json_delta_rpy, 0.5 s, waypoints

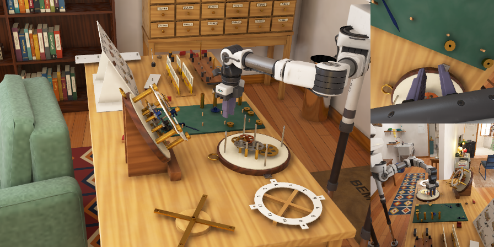R 688 -9 94, 0 0 -100, -78 -62 0, 25. Base. Camera 1077 1433 848, -14 -87 -48, -99 15 2

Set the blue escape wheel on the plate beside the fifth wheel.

{"arm": {"position": {"x": 7.9, "y": -169.7, "z": -29.1}, "rotation": {"roll": -0.3, "pitch": -0.3, "yaw": -0.4}}, "base": {"forward": -0.1, "left": 0.2, "turn_left": 0.0}}
